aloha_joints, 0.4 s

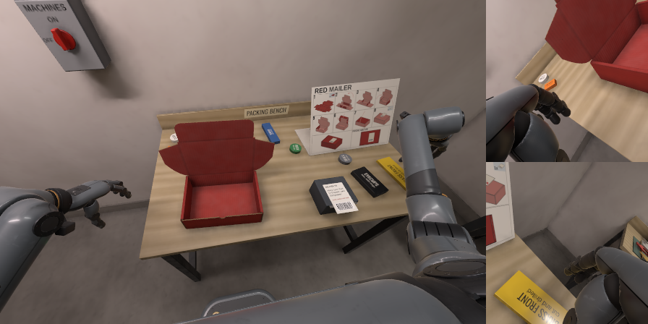R joints 15 43 22 71 4 -80 53, 474 -724 141, -1 0 -100, 20 -98 0, 95, tips 16 -9 123, 29 103 125, 6 103 124, -18 102 121. L joints -20 50 7 137 53 -69 0, 434 319 151, 0 1 -100, -90 43 0, 82, tips 16 2 123, 28 -95 125, 6 -96 125, -17 -96 121. Torso joints 702. Base. Head -10 50. Camera 128 -13 652, 63 -11 -77, -17 -98 0
[-0.349, 0.880, 0.130, 2.385, 0.922, -1.199, 0.007, 0.85, 0.016, 0.002, 0.123, 0.028, -0.095, 0.125, 0.006, -0.096, 0.125, -0.017, -0.096, 0.121, 0.254, 0.750, 0.382, 1.244, 0.063, -1.404, 0.918, 0.99, 0.016, -0.009, 0.123, 0.029, 0.103, 0.125, 0.006, 0.103, 0.124, -0.018, 0.102, 0.121, 0.702, 0.000, 0.000, 0.000, -0.175, 0.871]

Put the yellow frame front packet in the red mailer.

[-0.366, 0.877, 0.143, 2.397, 0.925, -1.198, 0.003, 0.85, 0.017, 0.002, 0.123, 0.028, -0.095, 0.125, 0.006, -0.096, 0.125, -0.017, -0.096, 0.121, 0.241, 0.748, 0.393, 1.268, 0.065, -1.413, 0.915, 0.98, 0.016, -0.008, 0.123, 0.029, 0.102, 0.125, 0.006, 0.102, 0.124, -0.018, 0.102, 0.121, 0.702, 0.059, -0.002, -0.082, -0.173, 0.871]
